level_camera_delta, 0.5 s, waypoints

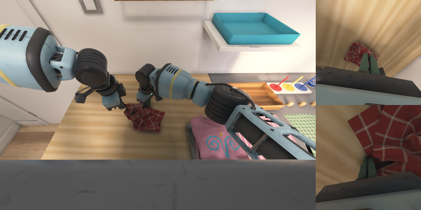R -56 520 365, -4 100 -4, -57 -6 -82, 2. L -152 386 270, 7 99 14, -28 -11 95, 5. Base. Head 0 55. Camera 533, 0 82 57, 100 0 0

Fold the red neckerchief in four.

R505471504502489502503 L496496498500498499499 B500500500 E502500
